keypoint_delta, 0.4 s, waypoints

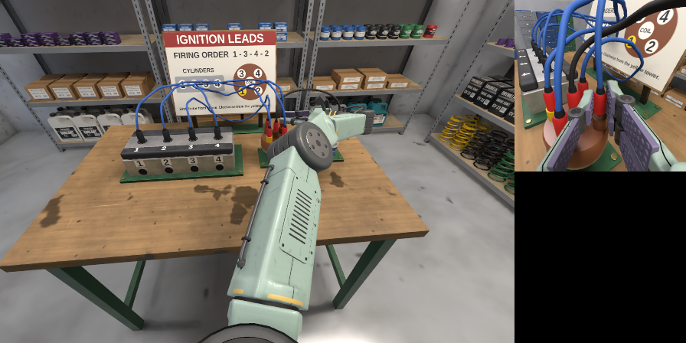R 103 378 709, -86 21 47, 48 -1 88, 15. Base. Head -6 42. Camera 538, 0 66 75, 100 0 0

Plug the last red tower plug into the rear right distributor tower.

R499508501507502513493503487 B500500500
